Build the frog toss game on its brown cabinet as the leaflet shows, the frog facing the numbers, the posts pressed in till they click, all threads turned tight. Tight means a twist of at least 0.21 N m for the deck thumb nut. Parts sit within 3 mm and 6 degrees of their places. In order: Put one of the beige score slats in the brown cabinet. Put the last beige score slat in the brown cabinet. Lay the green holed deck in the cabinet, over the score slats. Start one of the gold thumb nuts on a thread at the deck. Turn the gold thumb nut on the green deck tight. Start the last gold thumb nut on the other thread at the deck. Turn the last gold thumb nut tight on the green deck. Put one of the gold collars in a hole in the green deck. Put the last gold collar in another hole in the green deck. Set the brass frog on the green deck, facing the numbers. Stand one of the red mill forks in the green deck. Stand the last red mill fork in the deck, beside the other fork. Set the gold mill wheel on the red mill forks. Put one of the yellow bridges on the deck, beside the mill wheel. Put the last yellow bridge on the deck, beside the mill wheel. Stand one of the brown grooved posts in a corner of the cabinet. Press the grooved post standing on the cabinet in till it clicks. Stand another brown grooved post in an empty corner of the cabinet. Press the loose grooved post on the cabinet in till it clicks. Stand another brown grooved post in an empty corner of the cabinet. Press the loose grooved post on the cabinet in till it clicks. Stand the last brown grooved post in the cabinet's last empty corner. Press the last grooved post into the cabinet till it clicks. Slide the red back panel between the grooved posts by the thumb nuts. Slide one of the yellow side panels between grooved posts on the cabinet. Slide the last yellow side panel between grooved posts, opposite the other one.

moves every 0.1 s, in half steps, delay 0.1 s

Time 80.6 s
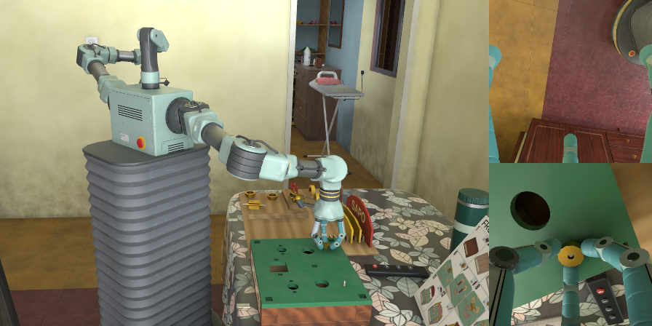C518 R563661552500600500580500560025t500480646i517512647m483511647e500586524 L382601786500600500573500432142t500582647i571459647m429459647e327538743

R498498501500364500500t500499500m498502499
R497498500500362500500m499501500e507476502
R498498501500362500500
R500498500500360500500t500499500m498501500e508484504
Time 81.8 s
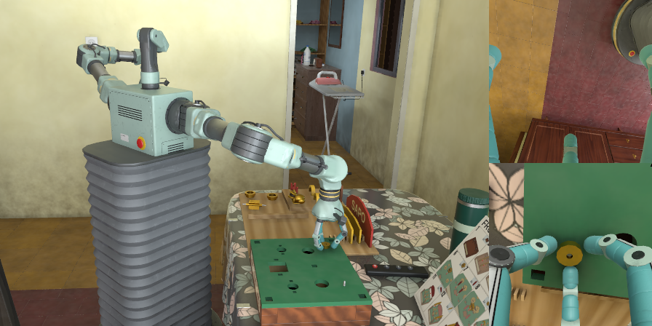C518 R563661552500600500400500505034t500475647i521513647m478512647e504575525 L382601786500600500573500432142t500582647i571459647m429459647e327538743

R499498498500362500500
R499498498500360500500
R499498498500360500500e505488503
R497498500500362500500
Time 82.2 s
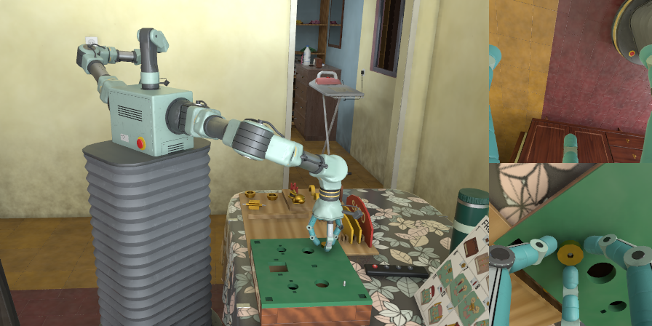C518 R563661552500600499426500432034t500475647i521513647m478512647e505572526 L382601786500600500573500432142t500582647i571459647m429459647e327538743

R498496501500362500500
R497498500500362500500e505492503
R499498498500360500500
R499498498501362502500
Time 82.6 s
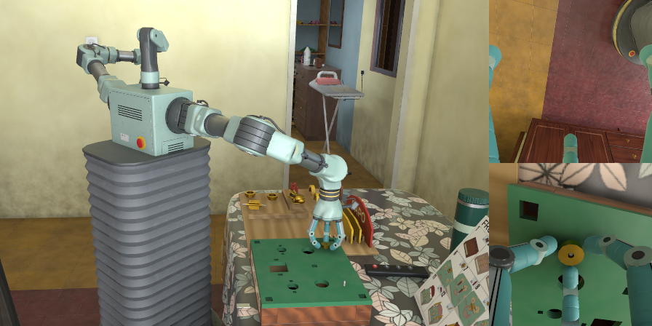C518 R563661552500600499486499401034t500475647i521513647m478512647e505571526 L382601786500600500573500432142t500582647i571459647m429459647e327538743

R499498498501362502500
R499496498500362500500e507490505
R497498500500360500500
R499496498500360500500
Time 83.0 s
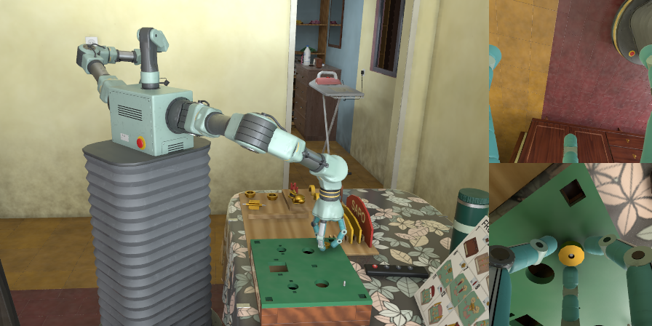C518 R563661552500600500561500421034t500475647i521513647m478512647e506569527 L382601786500600500573500432142t500582647i571459647m429459647e327538743

R497496500500384500500e505496503
R499498498500428500500
R499498498500468500500
R499498498
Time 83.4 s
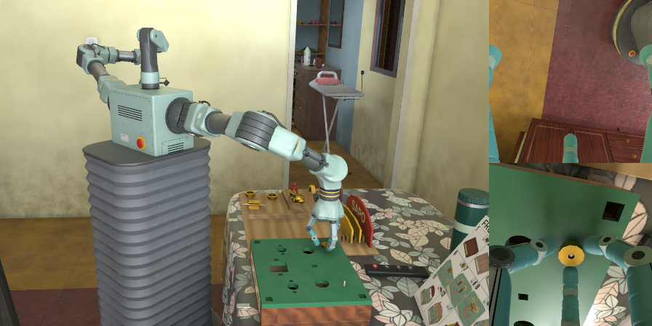C518 R563661552500600500597500476034t500475647i521513647m478512647e507568527 L382601786500600500573500432142t500582647i571459647m429459647e327538743

hold
hold
R499500498502512499500t500505500i496497500m504498500
R499502498502528499500t500506500i495497500m505497500
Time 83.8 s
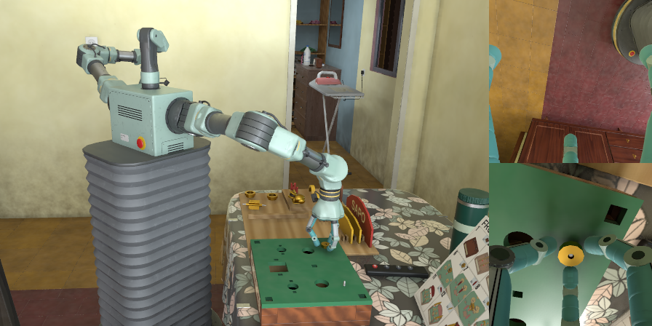C518 R563661552500600500598500480034t500475647i521513647m478512647e507568527 L382601786500600500573500432142t500582647i571459647m429459647e327538743

R499502498502566499500t500506500
R499500498500600500500t500506500i495497500m505497500e499508498
R497498500500626500500t500504498i495497498m505497498
R500498500500634500500t500512494i485491492m514491492
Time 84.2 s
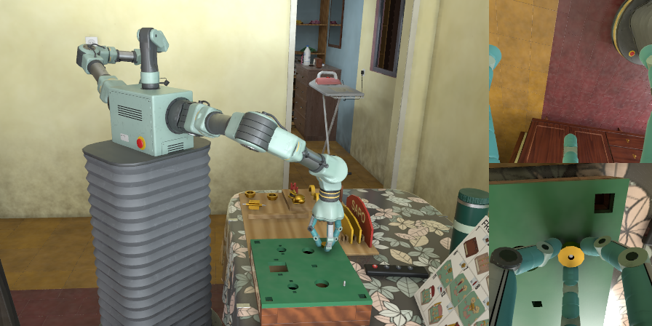C518 R563662552500600500583500445024t500481648i518510648m483510647e507568527 L382601786500600500573500432142t500582647i571459647m429459647e327538743

R499498498500638500500t500519489i476487484m522487485e493512495
R499496498500638500500t500518491i477488486m521488487
R499496498500640500500t500518490i477487485m521488487
R499496498500638500500t500519490i475486484m523488486e493514495
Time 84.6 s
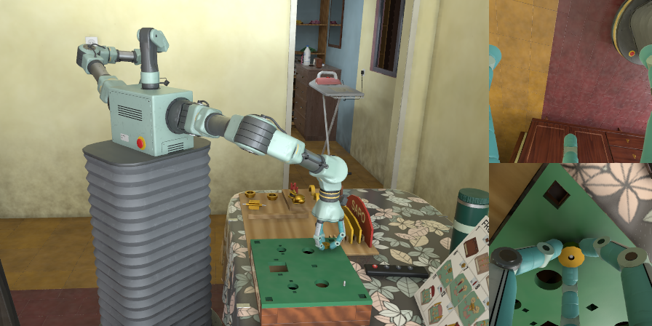C518 R563662552500600500520500402020t500482646i516509646m484508646e506570527 L382601786500600500573500432142t500582647i571459647m429459647e327538743

R499496498500638500500i475486483m523488485
R499494498500638500500t500520489m524488485
R499494498500640500500
R499494498500640500500e493516495
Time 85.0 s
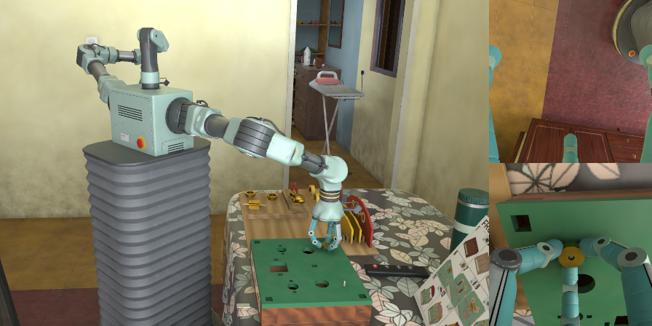C518 R563662552500600500445500416020t500483646i516509646m484508646e505572526 L382601786500600500573500432142t500582647i571459647m429459647e327538743

R497494497500640500500
R497494497500638500500
R496494498500638500500
R496494498500638500500e497514497
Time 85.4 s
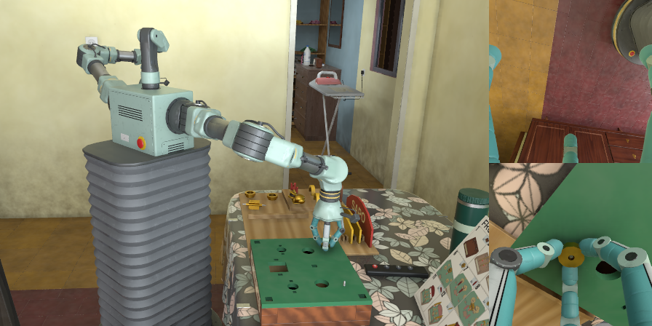C518 R563662552500600500402500481020t500483646i516509646m484508646e504574525 L382601786500600500573500432142t500582647i571459647m429459647e327538743

R496494498500640500500
R496494498500640500500e493520495
R496494498500640500500
R496494498500638500500e494520499
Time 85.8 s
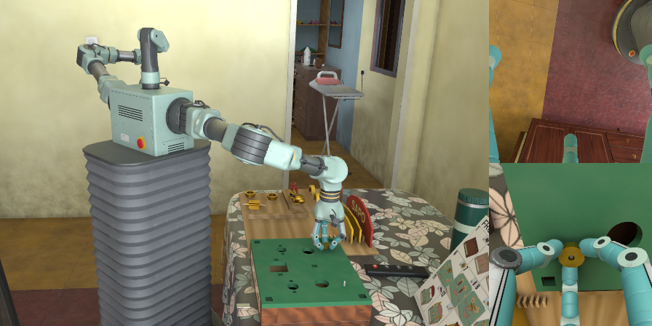C518 R563662552500600500417500556020t500483646i516510646m484508646e503577525 L382601786500600500573500432142t500582647i571459647m429459647e327538743

R496494501500638500500i475485482m525488484
R496494501500638500500e497524500
R496494501500640500500
R496494501500640500500
